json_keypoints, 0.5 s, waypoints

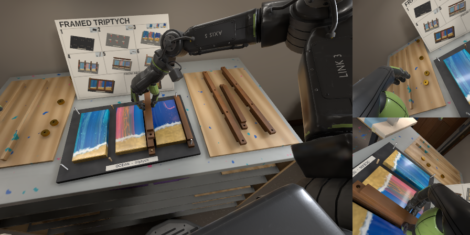R 498 -90 91, -1 -1 -100, 20 98 -1, 16, tips 15 31 125, 24 61 126, 6 61 126, -10 43 56, -22 42 51. L 441 266 213, 1 0 -100, -100 1 -1, 96, tips 15 15 122, 21 -108 123, 4 -109 124, -12 -110 120, -28 -107 100. Base. Head -23 50. Camera 94 -29 497, 59 -25 -77, -38 -92 0
{"right": {"points": [499.0, -89.4, 211.1, 494.3, -107.9, 91.3, 501.6, -73.1, 90.9], "thumb": [15.3, 30.7, 124.7], "index": [23.6, 61.3, 125.8], "middle": [6.0, 61.2, 125.7], "ring": [-10.1, 43.4, 55.7], "little": [-22.0, 42.2, 50.7]}, "left": {"points": [439.8, 265.7, 333.0, 383.5, 266.2, 212.2, 499.4, 264.9, 213.8], "thumb": [15.4, 15.1, 121.5], "index": [21.1, -108.4, 122.6], "middle": [4.2, -109.4, 123.8], "ring": [-12.3, -109.9, 119.9], "little": [-28.2, -107.4, 100.3]}, "base": [0.0, 0.0, 0.000], "head": [-0.394, 0.872]}

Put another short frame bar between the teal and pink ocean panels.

{"right": {"points": [497.2, 41.2, 203.4, 495.5, 31.0, 83.4, 499.0, 50.7, 83.4], "thumb": [16.3, 42.0, 121.6], "index": [22.7, 55.4, 123.9], "middle": [5.7, 56.3, 123.7], "ring": [-10.3, 43.7, 55.6], "little": [-21.6, 42.2, 50.6]}, "left": {"points": [440.0, 266.5, 332.8, 383.6, 267.1, 212.0, 499.6, 265.7, 213.6], "thumb": [16.0, 14.2, 121.7], "middle": [4.2, -109.4, 123.7], "little": [-28.5, -108.7, 99.3]}, "base": [0.0, -0.1, 0.000], "head": [-0.393, 0.872]}
